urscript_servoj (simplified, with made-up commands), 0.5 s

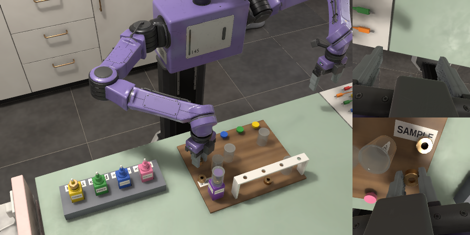R joints 95 52 83 99 -55 -105 59, 520 -230 914, 0 0 -100, 36 -93 0, 26. L joints 152 69 31 117 -42 -101 67, 432 339 981, 0 0 -100, 0 -100 0, 94. Torso joints 710. Base. Camera 1214 -629 1971, -62 28 -73, 41 91 0
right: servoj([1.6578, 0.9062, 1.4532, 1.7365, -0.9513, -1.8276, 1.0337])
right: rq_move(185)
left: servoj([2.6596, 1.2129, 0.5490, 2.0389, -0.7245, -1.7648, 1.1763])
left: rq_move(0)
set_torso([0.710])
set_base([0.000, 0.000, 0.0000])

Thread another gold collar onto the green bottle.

right: servoj([1.7520, 1.0809, 1.5607, 1.7275, -0.7454, -2.1077, 0.6388])
right: rq_move(254)
left: servoj([2.6574, 1.2137, 0.5487, 2.0393, -0.7277, -1.7622, 1.1753])
set_torso([0.711])
set_base([0.000, 0.000, -0.0005])
